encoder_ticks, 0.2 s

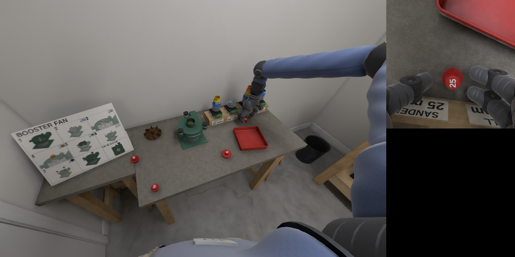R joints 101 50 -126 83 -64 10 17, 825 -509 839, 0 1 -100, -28 96 1, 48, tips 0 -36 177, 15 35 178, -15 35 178. Torso joints 720. Base. Camera 136 -21 1536, 68 -11 -73, -16 -99 0
3201,2614,617,2993,1325,2164,2242,48,0,-36,177,15,35,178,-15,35,178,720,0,0,2048

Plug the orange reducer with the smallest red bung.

3189,2612,618,2988,1334,2159,2241,40,0,-31,177,15,31,178,-15,31,178,720,0,0,2048
